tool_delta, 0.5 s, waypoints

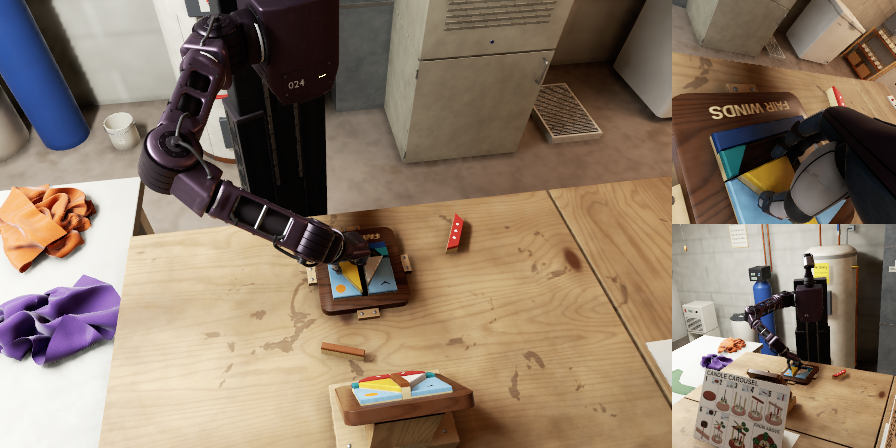R 24 832 567, 0 100 -1, 75 0 66, 31, tips 12 16 104, 21 58 105, 5 62 105, -9 36 47, -18 35 43. Base. Camera 874, 0 78 63, 100 0 0

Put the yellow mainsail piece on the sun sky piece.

R500499501500500500486t500501500i500499500m500499500r500499500l500500500 B500500500
